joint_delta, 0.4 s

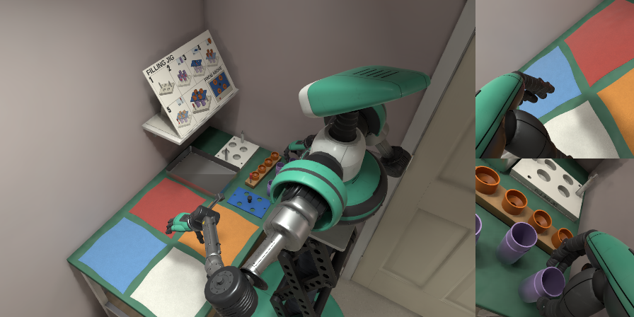R joints -44 16 24 118 35 -44 -11, 251 -388 72, 0 1 -100, 100 -9 0, 38, tips 16 19 125, 24 72 125, 6 72 125, -10 40 66, -22 39 59. L joints 29 82 -61 129 29 -51 67, 378 277 204, 0 0 -100, -100 0 0, 96, tips 15 12 123, 21 -106 124, 4 -106 125, -13 -107 122, -28 -104 102. Torso joints 441. Base. Camera -124 797 1273, 36 -62 -70, -86 -51 1

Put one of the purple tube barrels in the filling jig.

R500500500500500500500480t499503500i500493500m500494500r500500500l500500500 B500500500
